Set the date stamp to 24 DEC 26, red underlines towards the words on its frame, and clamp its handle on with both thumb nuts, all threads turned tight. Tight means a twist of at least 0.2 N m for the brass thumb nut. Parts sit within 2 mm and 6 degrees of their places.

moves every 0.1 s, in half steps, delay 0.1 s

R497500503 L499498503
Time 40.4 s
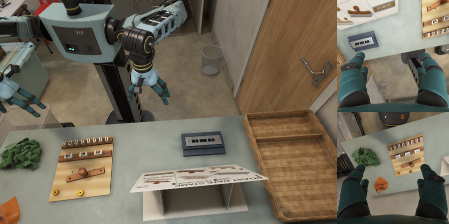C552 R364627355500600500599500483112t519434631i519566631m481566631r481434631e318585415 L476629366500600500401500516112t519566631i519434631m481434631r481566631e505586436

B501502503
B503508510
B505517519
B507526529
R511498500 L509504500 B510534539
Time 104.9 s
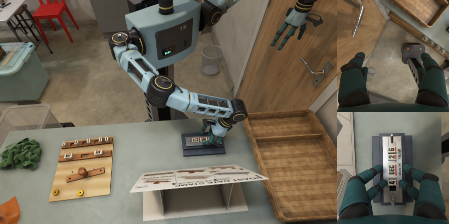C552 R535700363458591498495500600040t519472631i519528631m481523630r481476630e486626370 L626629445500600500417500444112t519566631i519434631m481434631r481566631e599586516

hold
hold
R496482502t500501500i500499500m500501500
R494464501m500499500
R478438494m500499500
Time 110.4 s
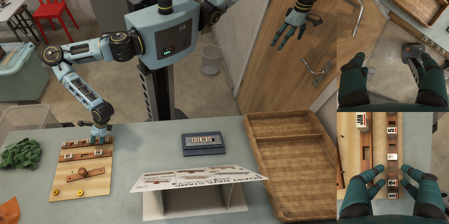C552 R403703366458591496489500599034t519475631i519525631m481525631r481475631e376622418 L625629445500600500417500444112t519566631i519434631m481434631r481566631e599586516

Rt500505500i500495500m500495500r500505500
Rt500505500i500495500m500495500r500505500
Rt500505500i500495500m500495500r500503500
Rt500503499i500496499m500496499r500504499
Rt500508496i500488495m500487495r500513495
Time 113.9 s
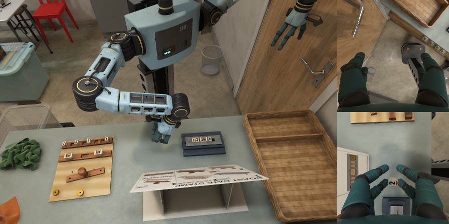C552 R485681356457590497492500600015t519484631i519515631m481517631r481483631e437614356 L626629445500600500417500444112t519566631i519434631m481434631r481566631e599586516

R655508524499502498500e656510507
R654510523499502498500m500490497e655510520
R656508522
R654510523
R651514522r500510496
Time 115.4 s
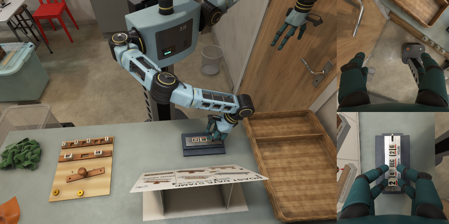C552 R540693363458591498495500600015t519484631i519515631m481517631r481483631e489624373 L626629445500600500417500444112t519566631i519434631m481434631r481566631e599586516

Rm500487495
hold
R494498501r500513496
hold
Rr500513495
hold
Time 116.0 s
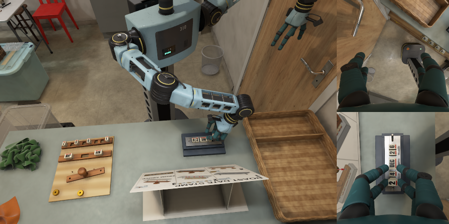C552 R540693363458591498495500600015t519484631i519515631m481516631r481483632e489624372 L626629445500600500417500444112t519566631i519434631m481434631r481566631e599586516

Rm500486495r500514495
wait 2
R496500502
R496502502
R496506502r500514494
R498510501
R498512501m500485495r500515494
R496514502
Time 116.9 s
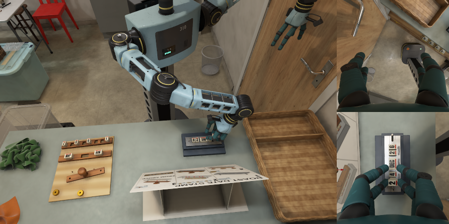C552 R540694363458591498495500600015t519484631i519515631m481517631r481484631e489625373 L626629445500600500417500444112t519566631i519434631m481434631r481566631e599586516

R496514502
R496514502
R498514501
R498514501m500484494
R496516500r500515494
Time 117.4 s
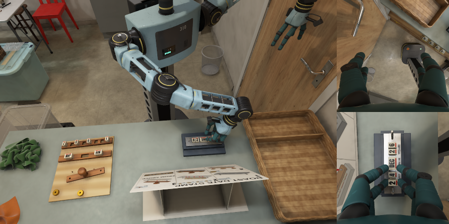C552 R540697363458591498495500600015t519484631i519515631m481517631r481484631e489627373 L626629445500600500417500444112t519566631i519434631m481434631r481566631e599586516

R496516502
R496514502
R496510502r500516494
Rm500483494
hold
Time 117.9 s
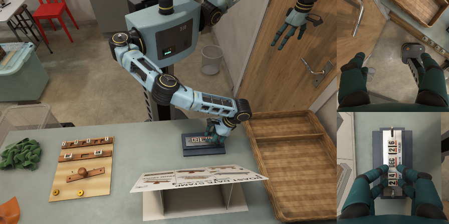C552 R540700363458591498495500600015t519484631i519515631m481517631r481484631e490628374 L626629445500600500417500444112t519566631i519434631m481434631r481566631e599586516

hold
Rt500495500i500505501m500488495r500511495
R496500500t500488500i500513500m500497496r500502496
Ri500512500m500499496r500500496
Rm500501497r500499497
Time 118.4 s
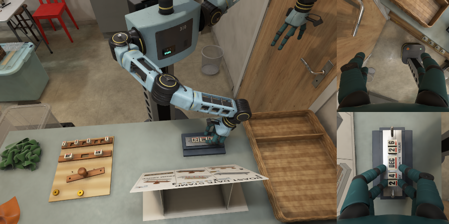C552 R539700363458591498495500600030t519476631i519522631m481517630r481482630e490628374 L626629445500600500417500444112t519566631i519434631m481434631r481566631e599586516

Rm500503499r500498499
Rm500505500r500496500
Rm500506501r500494501
Rm500507502r500493502
R498496501t500501500i500499500m500503502r500497502
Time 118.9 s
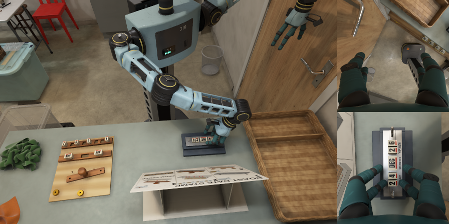C552 R539700363458591498495500600040t519472631i519528631m481523629r481476629e489628374 L626629445500600500417500444112t519566631i519434631m481434631r481566631e599586516

R498484501t500504499i500494499m500496501r500504501
R494466501t500501500i500499500m500501501r500498501
R474448496501500497500t500501500r500498501
R450436489500498496500i500501501
R414440478501498493500
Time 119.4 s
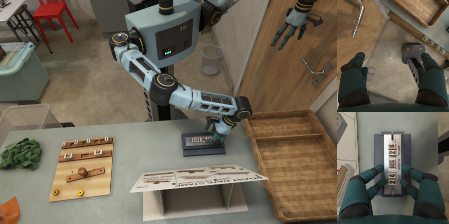C552 R537694362459591498494500600036t519474631i519526631m481525631r481474631e485624370 L626629445500600500417500444112t519566631i519434631m481434631r481566631e599586516

R384450470501496493500
R362466464502496490500
R351476462502496490500
R346482462502496490500
R346484462502496490500
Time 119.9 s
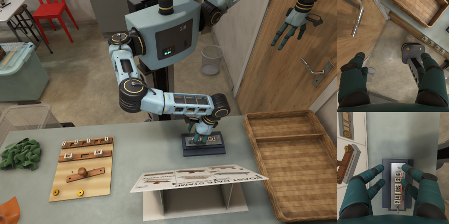C552 R513687356466594496491500600036t519474631i519526632m481526631r481474631e457617357 L626629445500600500417500444112t519566631i519434631m481434631r481566631e599586516

R346484462502494490500
R346486462503494488500
R346486462503494488500
R346488462503494488500
R346492462503494488500
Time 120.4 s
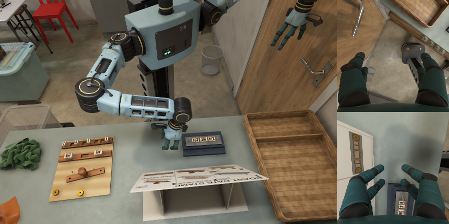C552 R484684348474597496487500599036t519474631i519526632m481526631r481474631e424615359 L626629445500600500417500444112t519566631i519434631m481434631r481566631e599586516

R346494462503494488500
R346498462503494488500
R348502461503494488500
R348508461503494488500
R348510461502494488500
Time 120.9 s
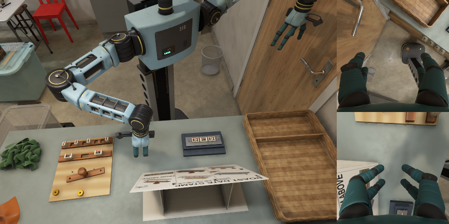C552 R455684340484599498483499599036t519474631i519526632m481526631r481474631e396617376 L625629445500600500417500444112t519566631i519434631m481434631r481566631e599586516

R348512461502494488500
R348512461502494488500e438514592
R349512463502494488500
R349512463502496488500
R349514463502496488500
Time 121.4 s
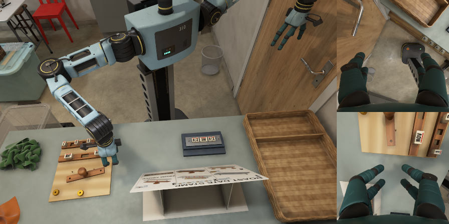C552 R426686333493600499479499598036t519474631i519526632m481526631r481474631e384620393 L625629445500600500417500444112t519566631i519434631m481434631r481566631e599586516

R351514462500496491500
R358518464500496491500e489510529
R368522468501496493500
R399528474
R432532484499498498500
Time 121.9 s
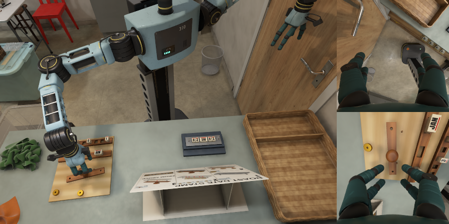C552 R400690326500600501476499597036t519474631i519526632m481526631r481474631e381621398 L625629445500600500417500444112t519566631i519434631m481434631r481566631e599586516

R464524492
hold
hold
hold
R501500502
hold
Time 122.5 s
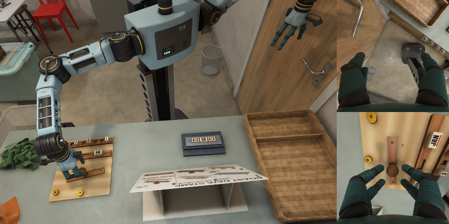C552 R395693325500600500476500597036t519474631i519526632m481526631r481474631e382621398 L625629445500600500417500444112t519566631i519434631m481434631r481566631e599586516

Rt500504500i500496500m500496500r500504500
R503506501t500506499i500490497m500491498r500509498
R503514503t500503500i500497500m500497500r500503500
R503528503t500507498i500488497m500489497r500511497
R503536503t500499501i500502501m500502501r500498501
R503538501
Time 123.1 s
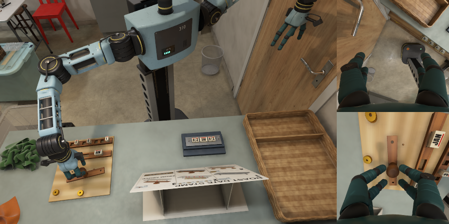C552 R396696324500600500476500597020t519481630i519517630m481517630r481482630e382621397 L625629445500600500417500444112t519566631i519434631m481434631r481566631e599586516

R501532502
R499520503
Rr500499500
hold
Rt500506500i500495500m500495500r500505500
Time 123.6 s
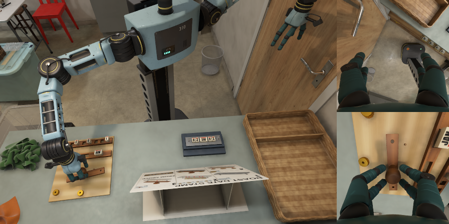C552 R396701325500600500476500597027t519478631i519522631m481522631r481478631e383621395 L625629445500600500417500444112t519566631i519434631m481434631r481566631e599586516

hold
Rt500506500i500495500m500495500r500505500
Rt500505500i500495500m500495500r500505500
Rt500502500i500498500m500497500r500503500
Rt500506497i500491497m500491497r500509497
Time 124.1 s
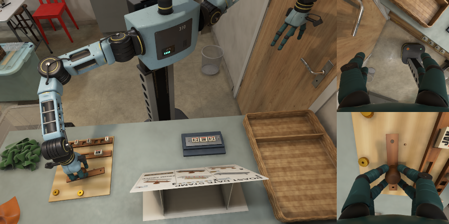C552 R396701325500600500476500597014t519485632i519516631m481516631r481484631e383621396 L625629445500600500417500444112t519566631i519434631m481434631r481566631e599586516

Rt500512494i500482492m500482492r500517492
Rt500514493i500479490m500479490r500520490
Rt500511495i500483492m500481491r500518491
hold
Ri500484492r500518491
hold
Rr500518492
hold
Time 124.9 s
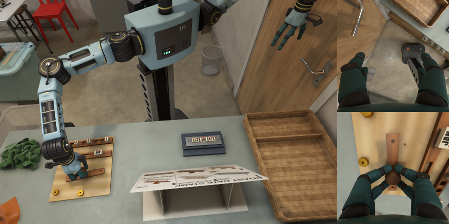C552 R396701325500600500476500597003t520491629i519511629m481513630r481487630e383621396 L625629445500600500417500444112t519566631i519434631m481434631r481566631e599586516

Rt499508497i500485493m500483492
hold
Rr500517492
R502498504
R503498503
Rt499507497i500486494m500484493r500516493
hold
Ri500487494
Rm500485493
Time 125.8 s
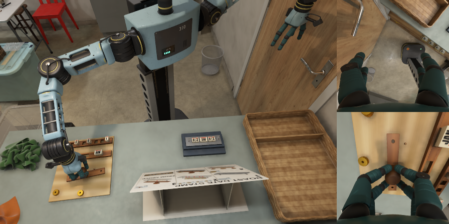C552 R396701325500600500476500597004t520491629i519511630m481513630r481487630e382621396 L625629445500600500417500444112t519566631i519434631m481434631r481566631e599586516

Rr500515493
hold
R501490502
R501476502
R504450505
R509420507499500498500
R532404512e490504526
R561402519499502498500e494506516
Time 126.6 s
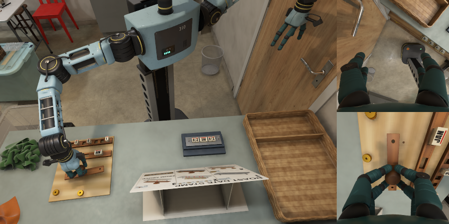C552 R398691325500600500476500597004t520491629i519511630m481513630r481487630e381621399 L625629445500600500417500444112t519566631i519434631m481434631r481566631e599586516

R593418529500504500500
R618442536
R633462540502504499500
R640476542502504499500
R643482543502506499500
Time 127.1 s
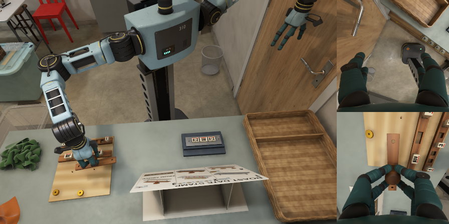C552 R419680331500600499478501598004t520491629i519511630m481513630r481487630e381620398 L625629445500600500417500444112t519566631i519434631m481434631r481566631e599585516

R644486544
R646486546502506499500
R646486546
R646488546501506497500
R646492546
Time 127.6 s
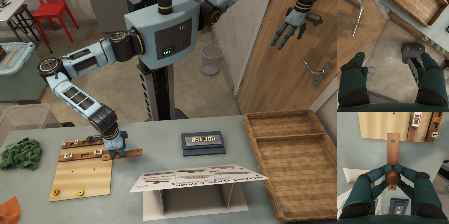C552 R447677339499600499482500598004t520491629i519511630m481513630r481487630e388618386 L625629445500600500417500444112t519566631i519434631m481434631r481566631e599586516

R646494546501506497500
R644498546501506497500
R644502546e592482416 Le500502500
R644506544499506498500e602482419
R644508544e617478423
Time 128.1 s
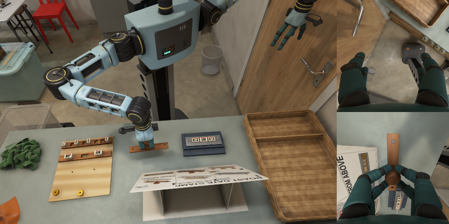C552 R475677347500600500485500599004t520491629i519511630m481513630r481487630e403615370 L625629445500600500417500444112t519566631i519434631m481434631r481566631e599586516

R644510544499506498500
R644512544
R644512544501506497500
R644512546
R646510546501506497500
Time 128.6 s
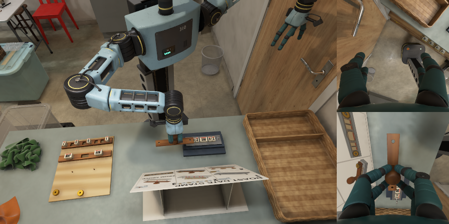C552 R503679354499600500489500599004t520491629i519511630m481513630r481487630e428613358 L626629445500600500417500444112t519566631i519434631m481434631r481566631e599586516

R642512545
R637512543499504498500
R616512537
R587516530e593504508
R554514520
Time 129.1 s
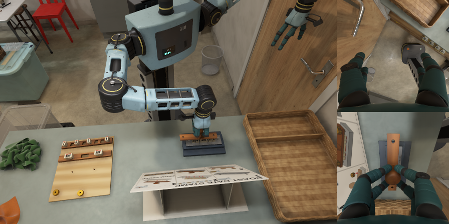C552 R528682361499600500491500600004t520491629i519511630m481513630r481487630e453614356 L626629445500600500417500444112t519566631i519434631m481434631r481566631e599586516

hold
R509506505
hold
hold
hold
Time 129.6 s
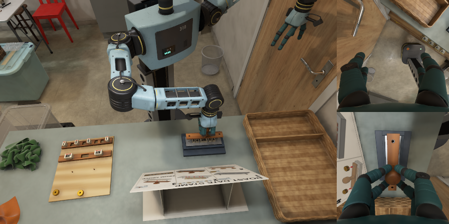C552 R532683363500600500491500600004t520491629i519511630m481513630r481487630e457614357 L626629445500600500417500444112t519566631i519434631m481434631r481566631e599586516

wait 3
R496498500
hold
R496498500
hold
hold
R496500500
R496502500500502500500
R496506500
R497510499
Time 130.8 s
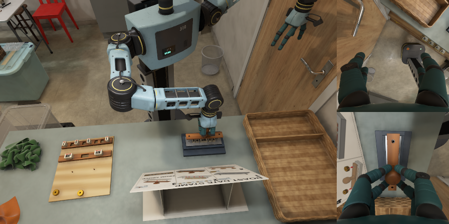C552 R532683362500600499492500600004t520491629i519511630m481513630r481487630e456614357 L626629445500600500417500444112t519566631i519434631m481434631r481566631e599586516

R497512499
R498514501
R496514502
R496514502
R496516502
